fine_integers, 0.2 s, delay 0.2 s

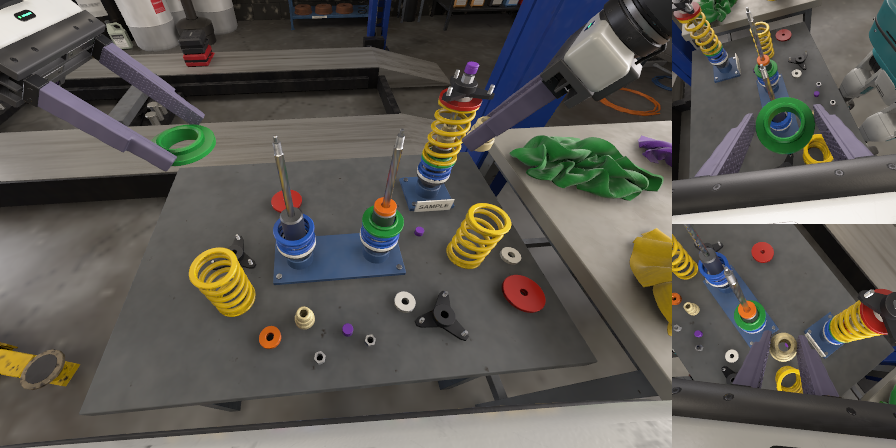R 489 -243 1045, 33 35 -88, 74 -68 1, 36. L 461 180 1077, -9 -69 -71, -99 12 1, 83. Base. Head -3 52. Camera 145 -5 1281, 61 -4 -79, -6 -100 0
48873,-24272,104502,-26255,-11588,-6749,3623,46068,18005,107664,16425,-18525,6659,8310,0,0,0,-609,9091

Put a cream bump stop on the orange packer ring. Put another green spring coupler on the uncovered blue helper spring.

48338,-15422,109869,-25766,-12183,-6668,1684,47192,8982,110955,16326,-18546,6758,7393,-1,-4,-4,-613,9089
